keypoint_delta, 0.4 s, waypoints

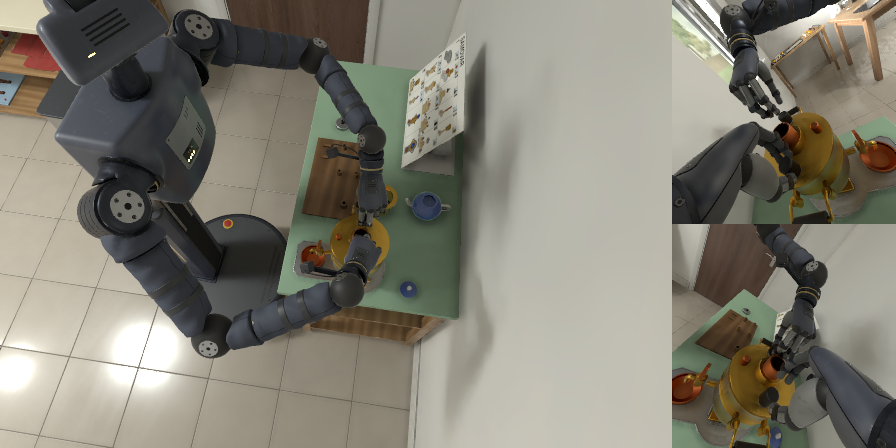R 70 1025 363, 7 98 19, 34 -20 92, 35, tips 15 21 124, 24 71 125, 6 71 125, -10 40 66, -21 39 60. L 92 1057 489, 0 99 -16, -4 16 99, 19, tips 15 -30 124, 24 -65 125, 6 -64 125, -10 -43 56, -22 -42 51. Base. Camera 1313, 1 92 40, 100 -1 0

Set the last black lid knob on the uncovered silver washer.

R503503501501500506497501498t500501500i500500500m500499500r500500499l500501500 L500502500500497485499502515t501482494i498511497m501508497r499500500l500500500 B500500500
